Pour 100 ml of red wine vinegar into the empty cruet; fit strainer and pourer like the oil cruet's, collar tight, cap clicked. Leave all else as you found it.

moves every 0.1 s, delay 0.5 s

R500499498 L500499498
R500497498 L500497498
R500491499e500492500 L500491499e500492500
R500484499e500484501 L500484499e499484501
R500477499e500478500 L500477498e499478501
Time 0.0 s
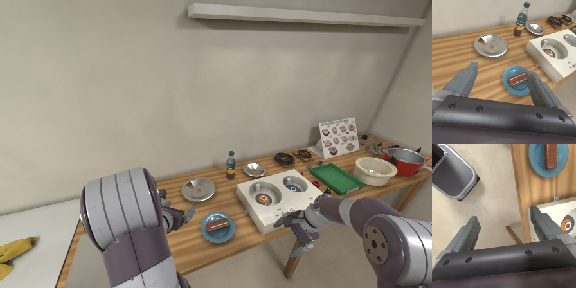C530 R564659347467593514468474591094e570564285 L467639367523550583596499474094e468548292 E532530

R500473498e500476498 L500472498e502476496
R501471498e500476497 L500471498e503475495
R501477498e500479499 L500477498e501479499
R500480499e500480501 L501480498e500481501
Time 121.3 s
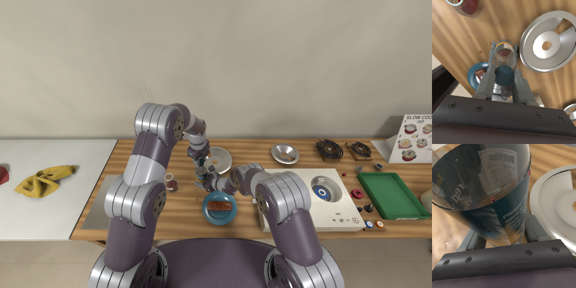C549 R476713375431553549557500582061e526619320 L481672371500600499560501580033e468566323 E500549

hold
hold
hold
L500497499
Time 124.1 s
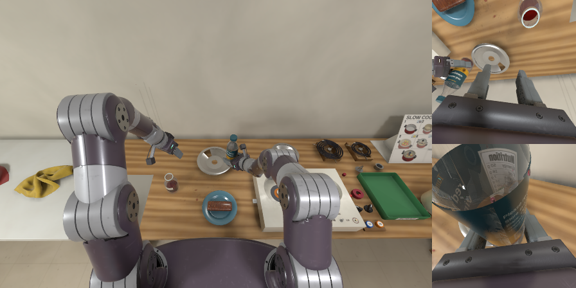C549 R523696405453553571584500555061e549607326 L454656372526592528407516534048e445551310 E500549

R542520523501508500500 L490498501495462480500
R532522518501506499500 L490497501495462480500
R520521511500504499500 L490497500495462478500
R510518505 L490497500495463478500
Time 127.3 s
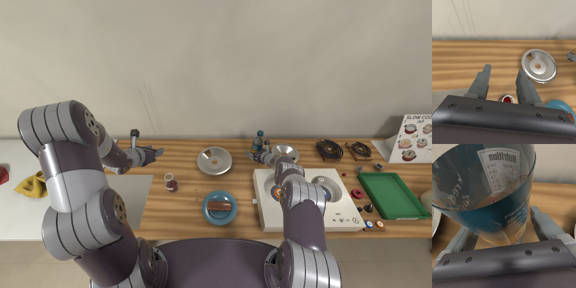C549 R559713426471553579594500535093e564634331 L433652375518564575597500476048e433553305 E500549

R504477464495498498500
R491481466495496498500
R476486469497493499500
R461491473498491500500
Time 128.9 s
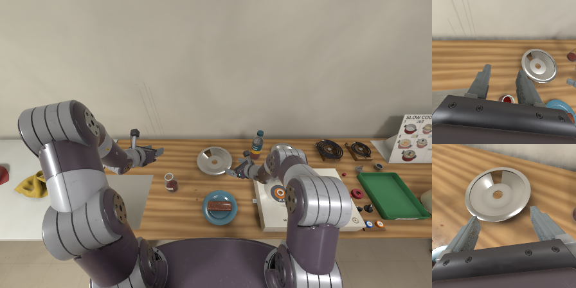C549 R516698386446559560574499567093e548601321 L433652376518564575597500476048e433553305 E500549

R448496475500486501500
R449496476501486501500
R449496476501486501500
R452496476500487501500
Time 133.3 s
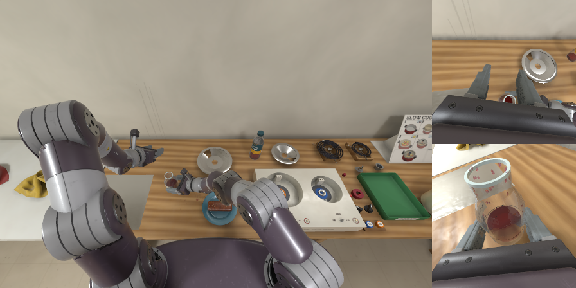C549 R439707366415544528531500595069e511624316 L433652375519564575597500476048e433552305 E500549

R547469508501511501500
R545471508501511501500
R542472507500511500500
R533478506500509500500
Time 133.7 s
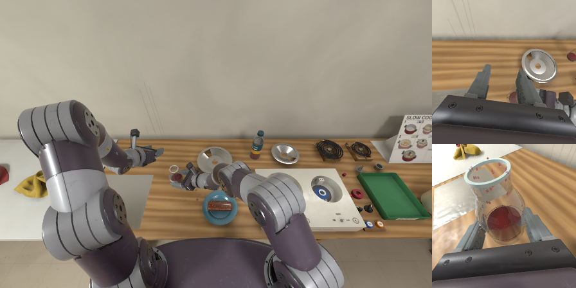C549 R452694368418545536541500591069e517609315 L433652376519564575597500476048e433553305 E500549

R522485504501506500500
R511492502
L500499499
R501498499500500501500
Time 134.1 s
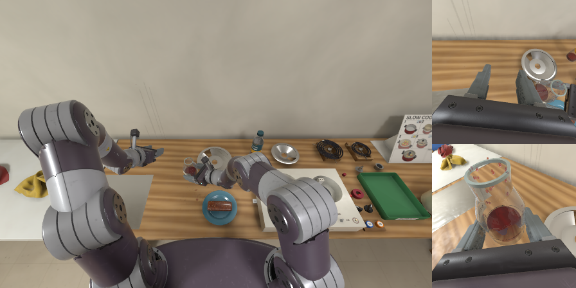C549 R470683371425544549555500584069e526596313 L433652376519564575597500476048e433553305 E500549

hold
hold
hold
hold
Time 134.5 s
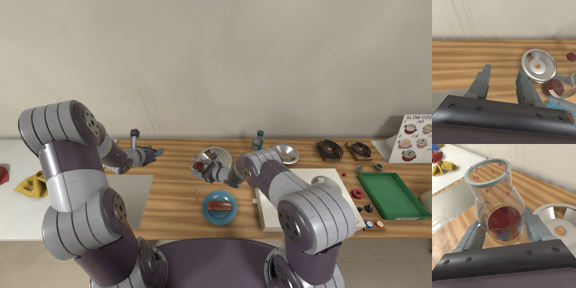C549 R476679373428544553559500581069e529592312 L433652376519564575597500476048e433553305 E500549

R500500497 L508498503500501500512
R499501494500499500500 L516496509500502500500
R497502490500498500500 L527494518500503500500
R496502486500497500500e499503493 L537493525500504500500
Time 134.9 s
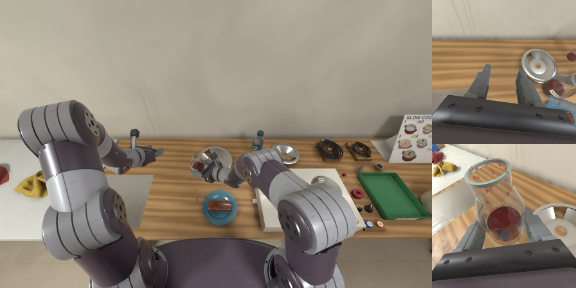C549 R476679373427544553559500581069e529592312 L433652376519564575597500476048e433553305 E500549

R496503485500497500500e500504492 L542492528500505500500
R496504485500497500500e499503495 L541492527500505500500
R496502488500497500500e498502498 L531493520500504500500
R497502491 L522496513
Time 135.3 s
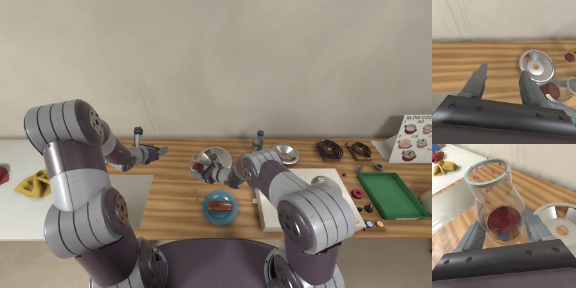C549 R475680371427544552558500581069e529593311 L439651380521564574596500473060e437553307 E500549

R499500495 L511497506
hold
hold
hold
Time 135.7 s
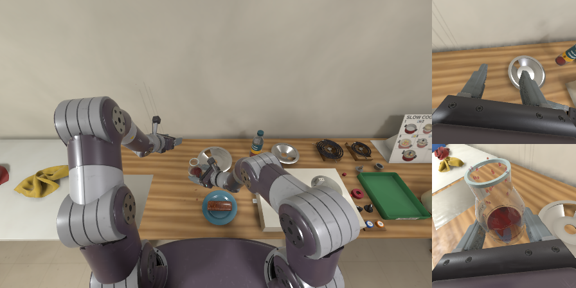C549 R473682365425545549554500584069e528594309 L454649391525565572595500467060e444554311 E500549

hold
B500498500
B500494500
B500489500
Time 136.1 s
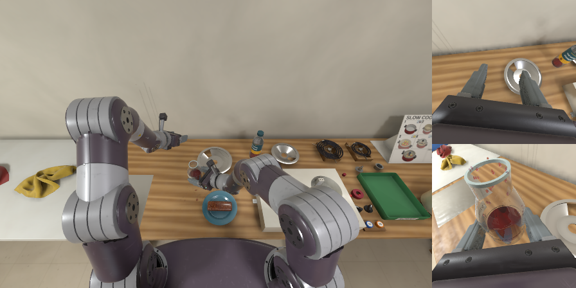C549 R473682364425545548554500584069e528594308 L457649393526564572594500467060e446554312 E500549

B500485500
B500480500
B500476500
B500472500
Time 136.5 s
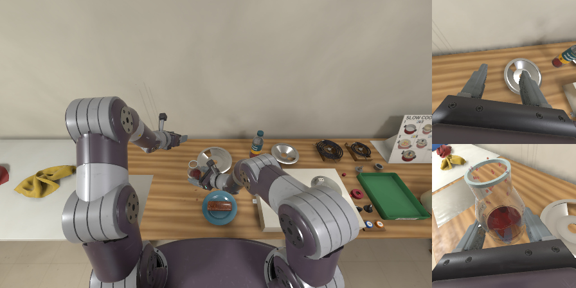C549 R473682364425545548554500584069e529594308 L457649393526564572594499467060e447554312 E500549

B501468501
B501464501
B500460500
B500456500
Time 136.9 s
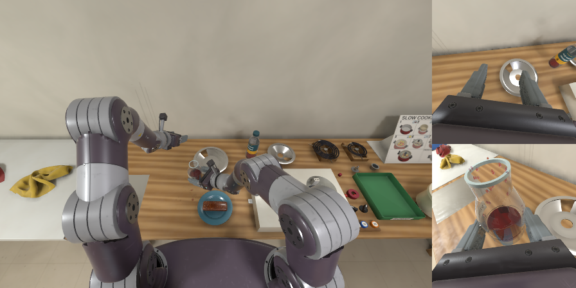C549 R473682364425545548554500584069e528594308 L457649393526564572594500467060e447554312 E500549

B500453500
B501448500
B500446500
B500442501
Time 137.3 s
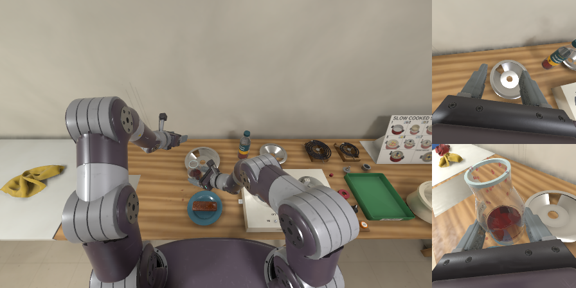C549 R473682364425545548554500584069e529594308 L457649393526564572594499467060e447554312 E500549

B500440501
B501437501
B501435500
B501432500
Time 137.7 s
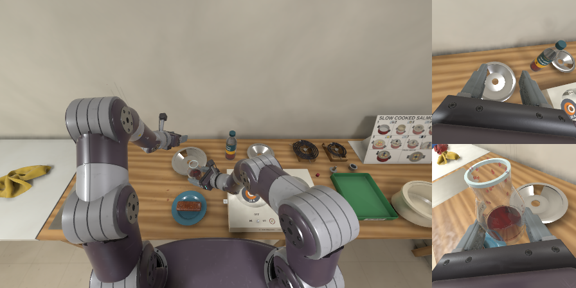C549 R473682364425545548554500584069e528594308 L457649393526564572594500467060e447554312 E500549

B501429500
B500429501
B500426501
B500424501
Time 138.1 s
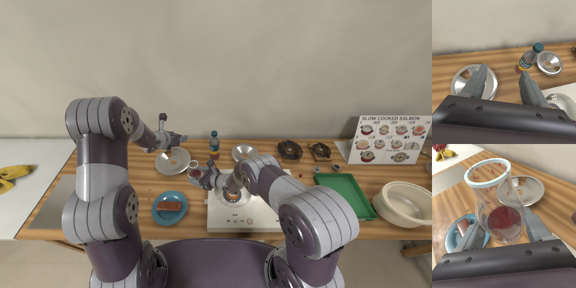C549 R473682364425545548554500584069e528594309 L457649393526564572594500467060e446554312 E500549

B501423500
B501423500
B501422500
B501422501
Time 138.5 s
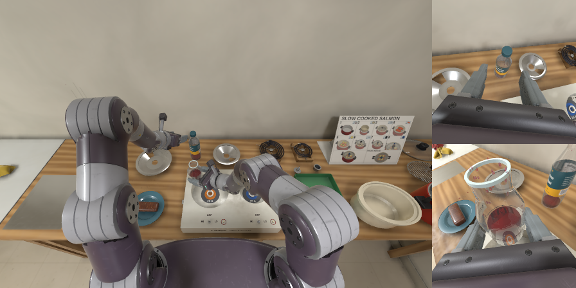C549 R473682364425545548554500584069e528594308 L457649393526564572594500467060e446554312 E500549

B501423501
B500422501
B500423500
B500424500
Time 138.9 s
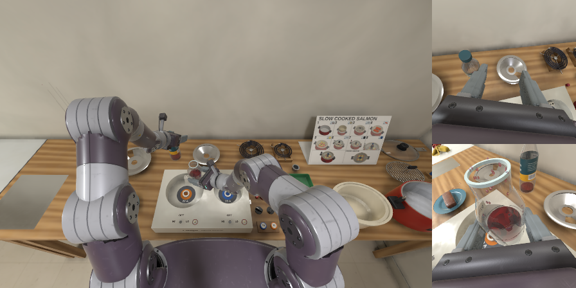C549 R473682364425545548554500584069e528594308 L457649393526564572594500467060e446554312 E500549

B501425500
B501425501
B501428501
B500429501
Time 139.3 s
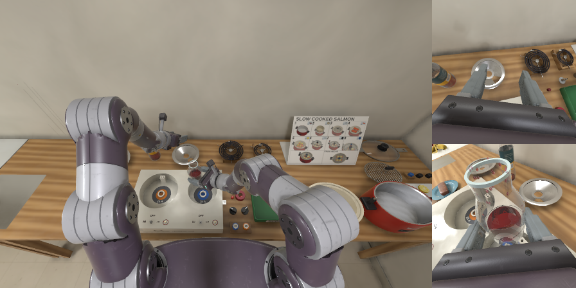C549 R473682364425545548554500584069e527594308 L457649393526564572594500467060e446554312 E500549

B500431500
B500432500
B501435500
B501438501
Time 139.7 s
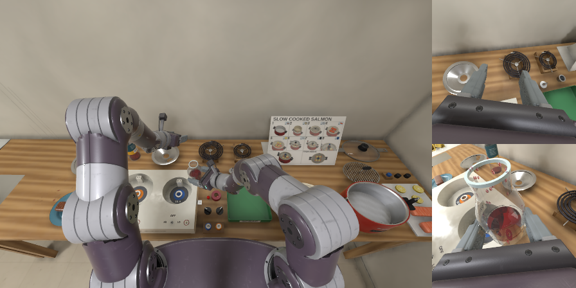C549 R472682364425545548554500584069e527594308 L457649393526564572594500467060e446554312 E500549

B501441501
B500443500
B500447500
B500450500
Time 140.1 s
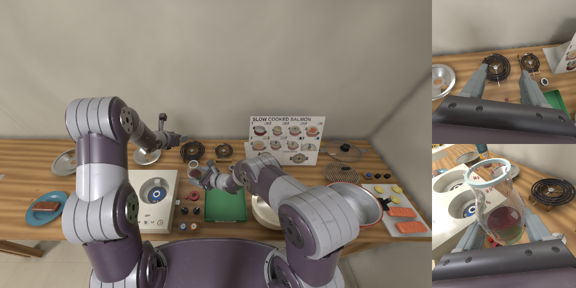C549 R472682364425545548554500584069e527594309 L457648393526564572594500467060e446554312 E500549

B501455500
B500457500
B500462501
B500465501
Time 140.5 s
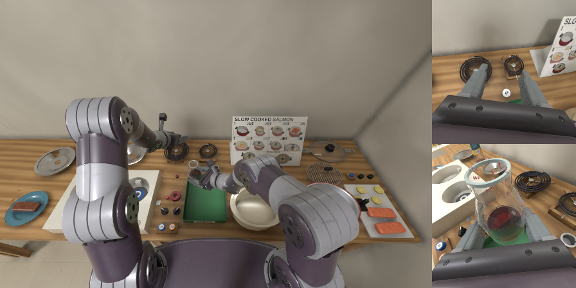C549 R473682364425545548554500584069e528594308 L457649393526564572594500467060e446554312 E500549

B501470500
B500474500
B500478500
B500482500
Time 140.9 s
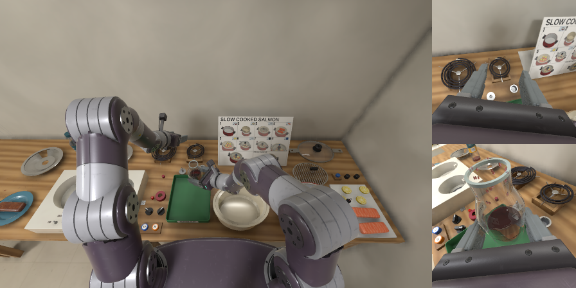C549 R472682364425545548554500584069e527594308 L457649393526564572594500467060e446554312 E500549

B500487500
B500491500
hold
hold
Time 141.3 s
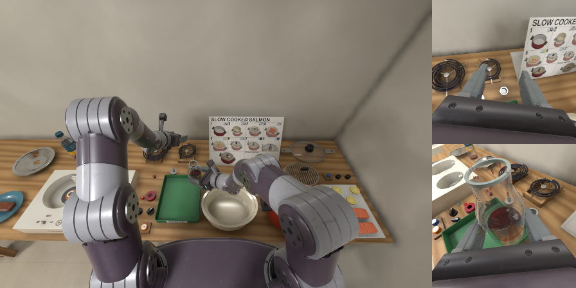C549 R472682364425545548554500584069e527594308 L457649393525564572594500467060e446554312 E500549

hold
L499507498500501500500
L502517497499502501500
L503531497499503501500
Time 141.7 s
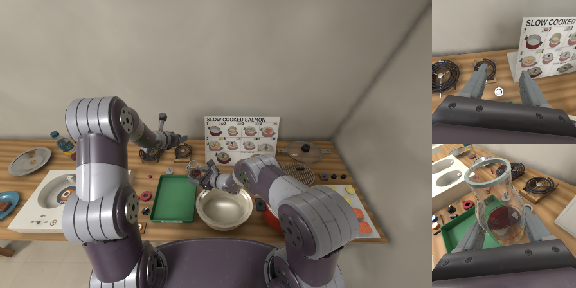C549 R472682364425545548554500584069e527594308 L457649393525564572594500467060e445554312 E500549

L503543496498504501500
L502551496498504501500
L502554495498505501500
L503554494498505501500
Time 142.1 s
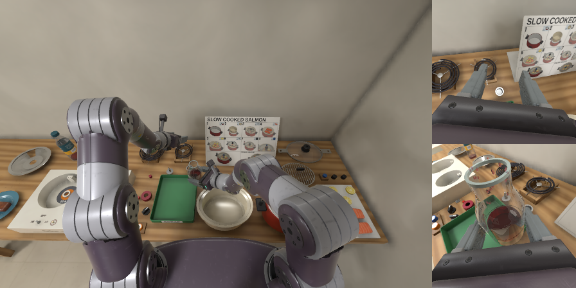C549 R473682364425545548554500584069e528594309 L457652393526565571594500466060e446556314 E500549

L503554494498505501500
L503552494498505501500
L502549495498505501500
L502537496499503501500
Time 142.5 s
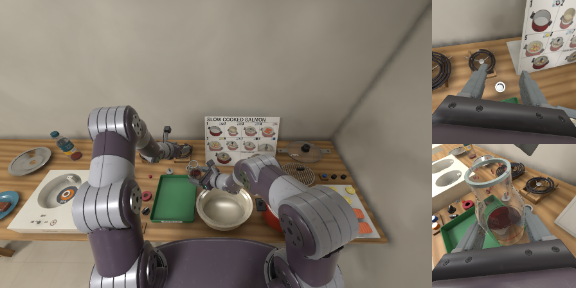C549 R473682364425545548554500584069e528594308 L458673392530568567591500460060e443570324 E500549

L501524497500502501500
L501510497
hold
hold
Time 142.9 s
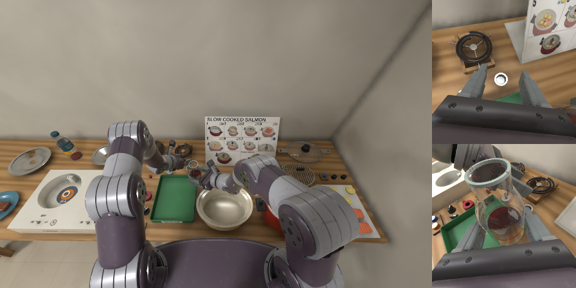C549 R473682364425545548554500584069e528594308 L459695390534570563588499453060e441589331 E500549

hold
hold
hold
hold
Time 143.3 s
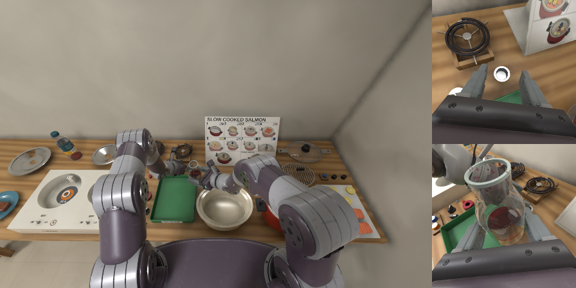C549 R473682364425545548554500584069e528594308 L459702389535570562587500451060e441595333 E500549

L501498499
hold
hold
L501499499
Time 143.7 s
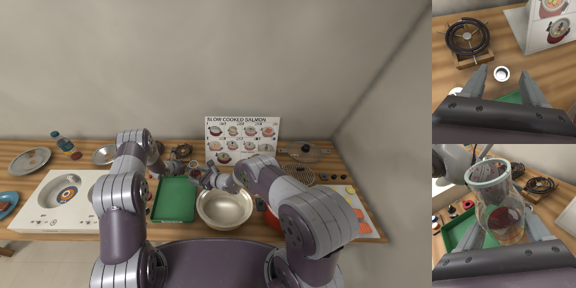C549 R473682364425545548554500584069e528594308 L459702389535570562587500451060e441595333 E500549

hold
L502502501
L503507503
L505514506
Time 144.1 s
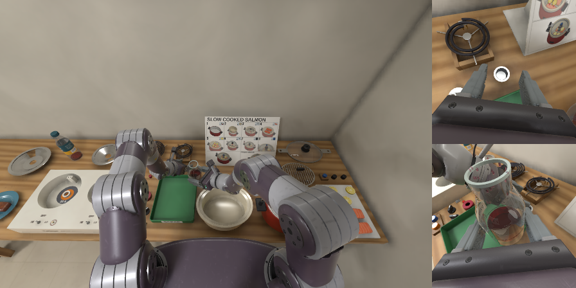C549 R473682364425545548554500584069e528594308 L459701389535570562587500451060e441594333 E500549

L507521509
L507523509500500500500
L505522507
L504517504
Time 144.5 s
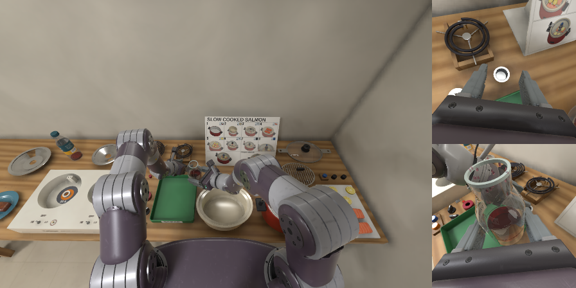C549 R473682364425545548554500584069e528594308 L459703390535571562587500451060e442596333 E500549

L502511502
L501505500
L501502499
hold
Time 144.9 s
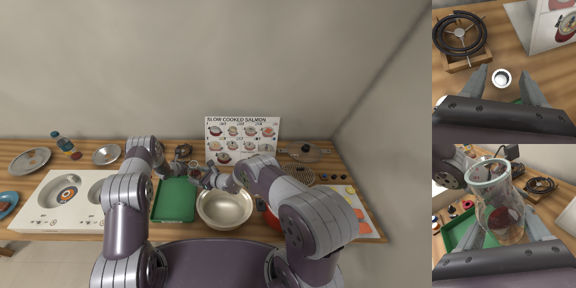C549 R473682364425545548554500584069e528594308 L462713394535571561587500451060e443606335 E500549

hold
hold
L501499499500500500477
hold
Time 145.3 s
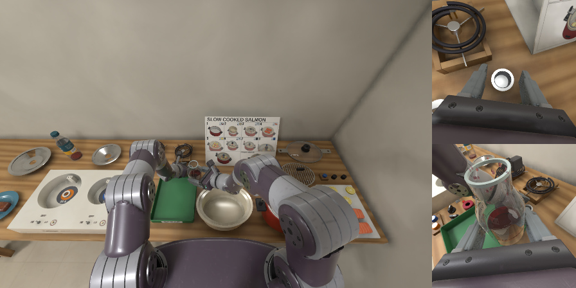C549 R473682364425545548554500584069e528594308 L462716395535571562587500451060e444610336 E500549

hold
L500498499
hold
hold
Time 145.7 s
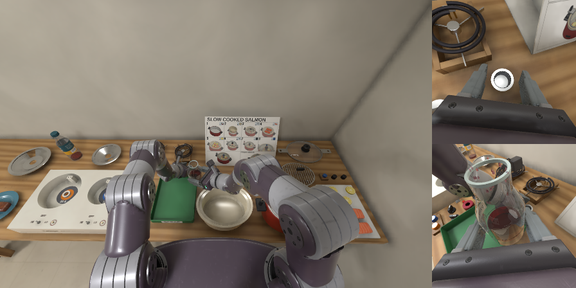C549 R473682364425545548554500584069e528594308 L462716395535571562587500451048e444610336 E500549

hold
L501499499
L501497499
L501492499
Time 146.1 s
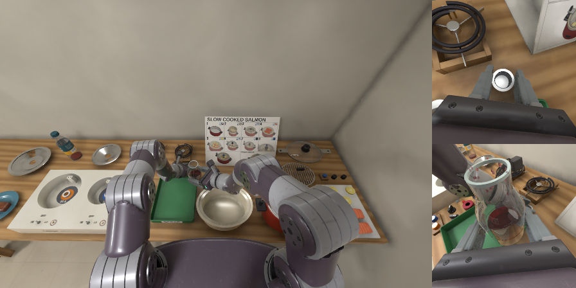C549 R473682364425545548554500584069e528594308 L462716395535571562587500451040e444610336 E500549

L499484498
L496476496
L489470491500498500500
L480467485500496500500
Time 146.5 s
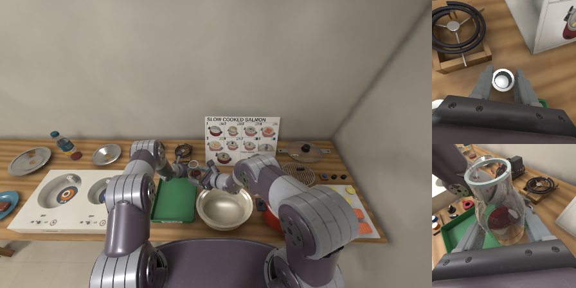C549 R473682364425545548554500584069e528594308 L462716395535571562587500451040e444610336 E500549

L474465479500495500500
L472463475500495500500
L474460472500496500500
L478458469499496500500
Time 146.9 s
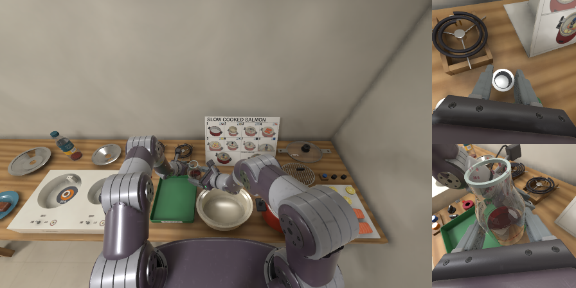C549 R473682364425545548554500584069e528594308 L460707393534571562588500452040e442601334 E500549

L486456467
L494456466
L503456467500501500500
L511456466500503500500
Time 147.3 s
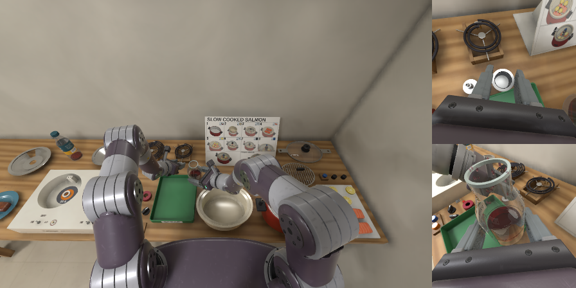C549 R473682364425545548554500584069e528594308 L449692384529570565591500459040e436584328 E500549

L519457467500506500500
L526459469499508500500
L531462471499510500500
L533465473500512500500
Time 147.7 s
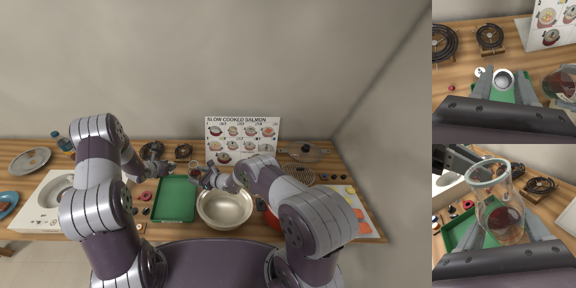C549 R473682364425545548554500584069e528594308 L445673370528571565592500461040e434565315 E500549

L531472477500511499500
L524480483500509499500e510484484
L515488490
L507495496500503500500
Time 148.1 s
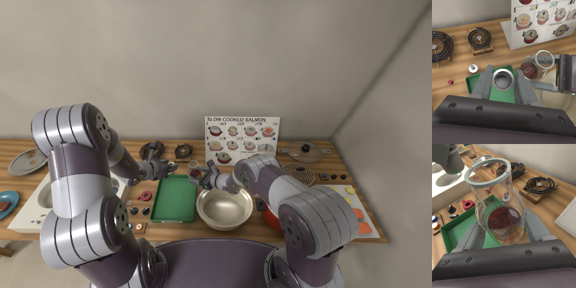C549 R473682364425545548554500584069e528594309 L455656358534571562588500452040e441549300 E500549

hold
hold
hold
hold
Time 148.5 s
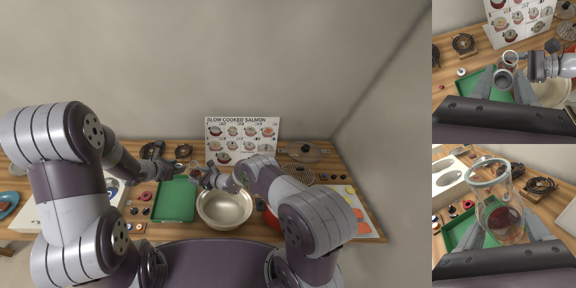C549 R473683365425545548554500584069e527595309 L464648351541571558581500442040e445543292 E500549

hold
L501499498
hold
hold
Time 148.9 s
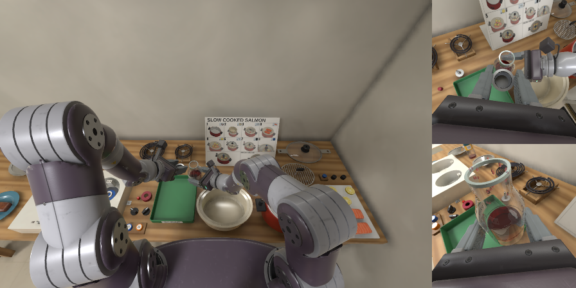C549 R473683364425545548554500584069e528595309 L465648350542571557581500441040e445543292 E500549

hold
L505500504e504505496
L510501509e506507500
L518502517e509507509
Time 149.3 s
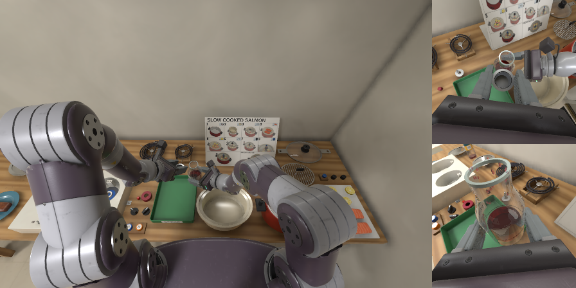C549 R473683364425545548554500584069e528595309 L465648350542571557581500441040e445543292 E500549

L523503524500500500500
L523507524
L519507519
L512506511
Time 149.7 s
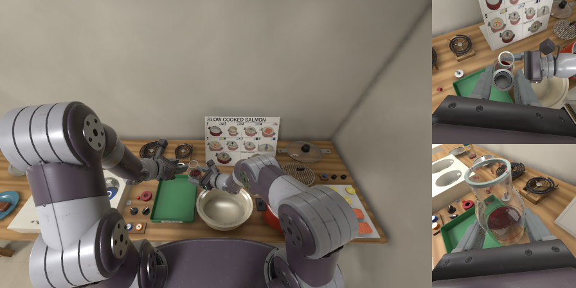C549 R473681364425545548554500584069e528593308 L466647352542571557581500441040e447543291 E500549

L505504503
L501502499
hold
hold
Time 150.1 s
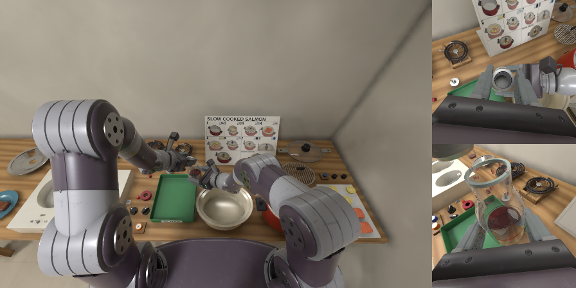C549 R473681364425545548554500584069e528593308 L475650362542571556581500441040e451546298 E500549

hold
L501500499
L501503499
L501504499
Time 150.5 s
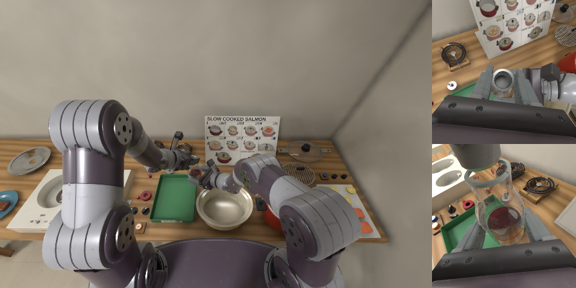C549 R473681364425545548554500584069e528593308 L476651363542571557581500441040e452547300 E500549

L501505498
L501505498
L501505499
L501505499
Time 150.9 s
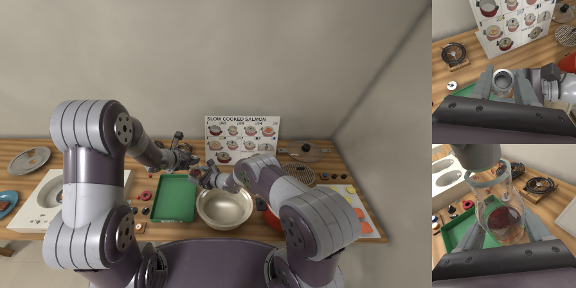C549 R473681364425545548554500584069e528593308 L476652363542571557581500441040e452548301 E500549

L500505499
L500504499
L501504499
L501505498
